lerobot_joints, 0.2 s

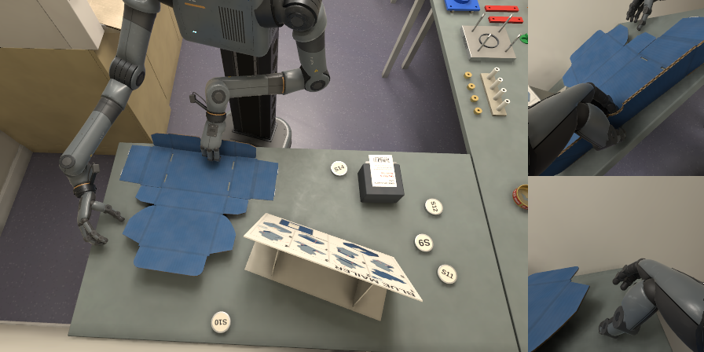R joints 28 17 6 55 89 -46 -30, 704 -192 31, 22 81 -54, 95 -4 31, 70, tips 17 3 124, 27 90 125, 6 90 124, -16 90 121. L joints -10 18 -62 119 -34 -82 67, 344 8 16, 2 -2 -100, -100 -10 -1, 11, tips 17 -31 123, 24 -57 122, 6 -59 122, -14 -64 121. Torso joints 652. Base. Camera 813 360 1020, -39 -13 -91, -30 95 -1
{"right_j1.pos": 28.0, "right_j2.pos": 16.8, "right_j3.pos": 5.6, "right_j4.pos": 55.4, "right_j5.pos": 89.2, "right_j6.pos": -46.4, "right_j7.pos": -29.8, "right_grip.pos": 73, "right_thumb_x.pos": 16.5, "right_thumb_y.pos": 3.3, "right_thumb_z.pos": 123.7, "right_index_x.pos": 27.5, "right_index_y.pos": 89.8, "right_index_z.pos": 124.7, "right_middle_x.pos": 5.6, "right_middle_y.pos": 90.0, "right_middle_z.pos": 124.2, "right_ring_x.pos": -16.4, "right_ring_y.pos": 90.0, "right_ring_z.pos": 121.5, "left_j1.pos": -10.1, "left_j2.pos": 18.0, "left_j3.pos": -62.4, "left_j4.pos": 118.8, "left_j5.pos": -34.4, "left_j6.pos": -81.9, "left_j7.pos": 66.7, "left_grip.pos": 11, "left_thumb_x.pos": 16.7, "left_thumb_y.pos": -30.8, "left_thumb_z.pos": 123.2, "left_index_x.pos": 24.5, "left_index_y.pos": -57.4, "left_index_z.pos": 122.2, "left_middle_x.pos": 5.6, "left_middle_y.pos": -59.2, "left_middle_z.pos": 122.3, "left_ring_x.pos": -14.1, "left_ring_y.pos": -64.3, "left_ring_z.pos": 120.9, "t1.pos": 652.2, "forward.pos": 0.0, "left.pos": 0.0, "turn_left.pos": 0.0}

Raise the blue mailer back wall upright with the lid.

{"right_j1.pos": 28.5, "right_j2.pos": 16.2, "right_j3.pos": 5.1, "right_j4.pos": 55.2, "right_j5.pos": 88.4, "right_j6.pos": -45.3, "right_j7.pos": -29.2, "right_grip.pos": 73, "right_thumb_x.pos": 16.7, "right_thumb_y.pos": 3.2, "right_thumb_z.pos": 123.8, "right_index_x.pos": 27.1, "right_index_y.pos": 90.0, "right_index_z.pos": 124.7, "right_middle_x.pos": 5.6, "right_middle_y.pos": 90.2, "right_middle_z.pos": 124.3, "right_ring_x.pos": -16.1, "right_ring_y.pos": 90.2, "right_ring_z.pos": 121.5, "left_j1.pos": -9.9, "left_j2.pos": 18.0, "left_j3.pos": -62.0, "left_j4.pos": 117.0, "left_j5.pos": -33.7, "left_j6.pos": -81.2, "left_j7.pos": 67.1, "left_grip.pos": 33, "left_thumb_x.pos": 16.7, "left_thumb_y.pos": -25.4, "left_thumb_z.pos": 124.7, "left_index_x.pos": 26.5, "left_index_y.pos": -76.9, "left_index_z.pos": 127.1, "left_middle_x.pos": 5.6, "left_middle_y.pos": -71.2, "left_middle_z.pos": 127.3, "left_ring_x.pos": -14.4, "left_ring_y.pos": -63.9, "left_ring_z.pos": 121.1, "t1.pos": 651.0, "forward.pos": 0.1, "left.pos": 0.0, "turn_left.pos": 0.0}
